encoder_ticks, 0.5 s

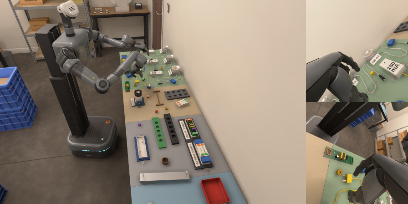R joints 50 26 -41 95 87 -93 -101, 520 39 121, 29 31 -91, -91 39 -15, 24, tips 16 18 123, 26 74 125, 6 44 75, -13 40 67. L joints -11 65 -8 128 16 -49 49, 544 348 153, 34 9 -94, -94 2 -34, 38, tips 17 -9 124, 27 -84 125, 6 -43 75, -13 -40 67. Torso joints 651. Base. Camera 733 -1358 1050, -5 75 -65, 100 7 0
2621,2346,1577,3126,3043,994,896,24,16,18,123,26,74,125,6,44,75,-13,40,67,1926,2792,1956,3508,2230,1487,2608,38,17,-9,124,27,-84,125,6,-43,75,-13,-40,67,651,0,0,2048

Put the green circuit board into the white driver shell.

2659,2370,1451,3123,3247,900,774,24,16,18,123,26,74,125,6,45,75,-13,40,66,1925,2791,1954,3507,2228,1488,2608,38,17,-9,124,28,-84,125,6,-43,75,-13,-40,67,653,0,0,2048
